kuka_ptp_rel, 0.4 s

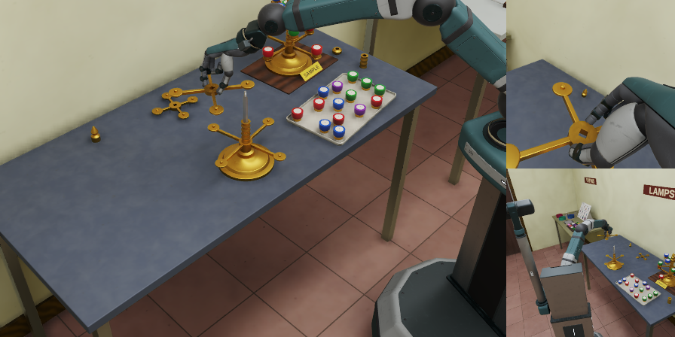R joints 36 41 66 28 34, 682 -419 327, 36 16 -92, 46 -89 2, 20, tips 16 22 124, 15 70 125, 6 45 63. Torso joints 630. Base. Camera 1180 850 1240, -33 -68 -66, -90 43 0

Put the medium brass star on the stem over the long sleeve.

PTP_REL {A1 -0.06, A2 0.24, A3 -0.31, A4 0.13, A5 0.02}
GRIP(4.7)
SET_thumb({thumb_x -1.8, thumb_y -0.9, thumb_z -0.4})
SET_base({forward -72.4, left 2.6, turn_left -4.24})
